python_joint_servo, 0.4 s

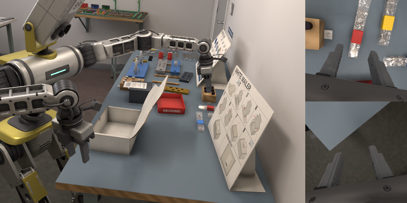R joints 113 60 -102 110 110 -86 -38, 408 -226 139, 1 18 -98, 100 -3 0, 44. L joints 111 64 -114 54 99 -77 5, 518 573 112, 23 7 -97, 29 -96 0, 45. Torso joints 357. Base. Camera 936 -789 677, -42 80 -43, 87 49 7
right.servo_j([1.969, 1.039, -1.779, 1.919, 1.917, -1.492, -0.671])
right.gripper.move(0.044)
left.servo_j([1.933, 1.110, -1.992, 0.935, 1.734, -1.347, 0.093])
left.gripper.move(0.045)
torso.move(0.357)
base.move(0.000, 0.000, 0.000)

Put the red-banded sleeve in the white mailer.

left.servo_j([1.750, 1.070, -1.965, 0.869, 1.775, -1.202, 0.073])
